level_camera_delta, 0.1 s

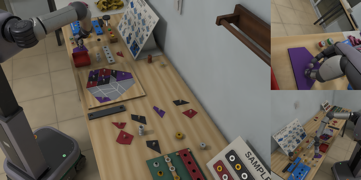R -374 989 1483, 0 100 0, -69 0 72, 9, tips 13 24 105, 13 54 105, 5 37 63, -8 34 56. Base. Camera 1002, -1 68 73, 100 1 0

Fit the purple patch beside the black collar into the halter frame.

R500501500500500500498t500503499i500498500m500500499r500500500
